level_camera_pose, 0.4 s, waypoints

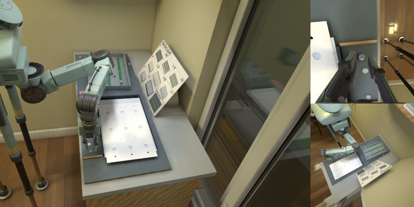R -175 860 718, 0 100 0, -98 0 -18, 26. Base. Camera 913, 8 63 77, 99 -13 0
R456715430500600500402500482026 B500500500

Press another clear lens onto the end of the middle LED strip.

R456721430500600500402500481026
